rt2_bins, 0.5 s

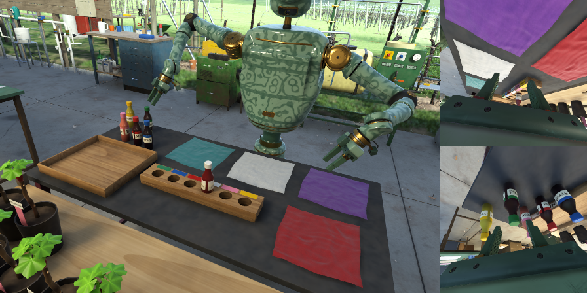R 276 -597 177, 47 -32 -82, 56 83 -1, 52. L 413 315 161, 16 -55 -82, 96 28 0, 59. Base. Camera 1360 300 666, -80 -36 -48, -44 90 5

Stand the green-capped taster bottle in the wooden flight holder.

0 142 119 101 128 128 128 140 128 128 128 128 128 128 118 128 128 128
